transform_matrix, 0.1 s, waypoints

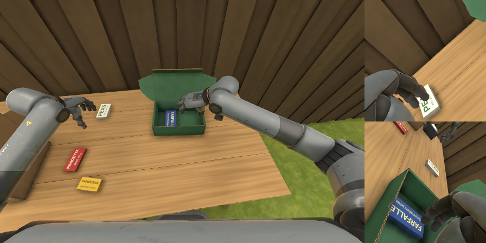R 560 -49 129, 29 -1 -96, 21 98 5, 69, tips 17 4 124, 27 89 125, 6 89 125, -16 90 121. L 516 402 154, 0 -1 -100, -100 -2 0, 76, tips 17 -1 124, 28 -93 125, 6 -93 124, -17 -93 121. Base. Head -1 53. Camera 124 -1 640, 60 -1 -80, -1 -100 0
right matrix: -0.935 0.209 0.286 0.560 0.214 0.977 -0.013 -0.049 -0.282 0.049 -0.958 0.129; gripper: 0.069; thumb: 0.017 0.004 0.124; index: 0.027 0.089 0.125; middle: 0.006 0.089 0.125; ring: -0.016 0.090 0.121
left matrix: 0.016 -1.000 0.004 0.516 -1.000 -0.016 -0.010 0.402 0.010 -0.004 -1.000 0.154; gripper: 0.076; thumb: 0.017 -0.001 0.124; index: 0.028 -0.093 0.125; middle: 0.006 -0.093 0.124; ring: -0.017 -0.093 0.121
base: 0.000 0.000 0.000
head: -0.010 0.931

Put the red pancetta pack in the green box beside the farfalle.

right matrix: -0.935 0.221 0.278 0.558 0.226 0.974 -0.014 -0.056 -0.274 0.050 -0.961 0.129; thumb: 0.016 0.004 0.124; index: 0.027 0.090 0.124
left matrix: 0.067 -0.998 0.006 0.518 -0.998 -0.067 -0.004 0.407 0.004 -0.006 -1.000 0.153; gripper: 0.077; thumb: 0.017 0.000 0.124; index: 0.028 -0.094 0.125; middle: 0.006 -0.094 0.124; ring: -0.017 -0.094 0.121
head: -0.007 0.931
